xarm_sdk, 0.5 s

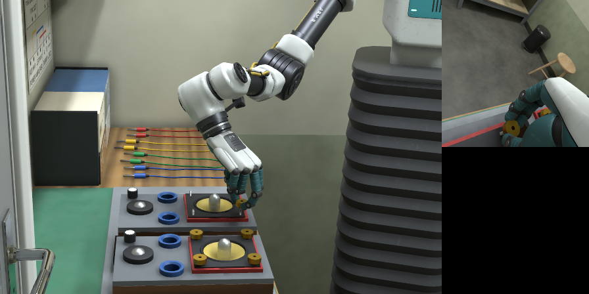R 531 -331 148, 0 0 -100, 44 90 0, 14, tips 15 33 124, 24 61 125, 6 62 125, -10 43 56, -22 42 51. Base. Camera 1743 -95 697, -92 -21 -34, -24 97 4
arm.set_servo_cartesian([531.2, -331.0, 148.1, -180.0, -0.3, 153.6])
arm.set_gripper_position(122)
arm.move_thumb(14.9, 32.6, 123.8)
arm.move_index(23.8, 60.8, 124.9)
arm.move_middle(5.5, 62.0, 124.8)
arm.move_ring(-10.0, 42.9, 55.9)
arm.move_little(-21.9, 41.7, 50.5)
base.move(0.0, 0.0, 0.0)

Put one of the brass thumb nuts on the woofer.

arm.set_servo_cartesian([529.2, -332.7, 137.7, -180.0, -0.3, 153.5])
arm.set_gripper_position(4)
arm.move_thumb(17.0, 47.2, 119.4)
arm.move_index(21.9, 53.4, 123.0)
arm.move_middle(5.5, 54.7, 121.9)
arm.move_ring(-10.2, 43.2, 55.8)
arm.move_little(-21.2, 40.9, 51.2)
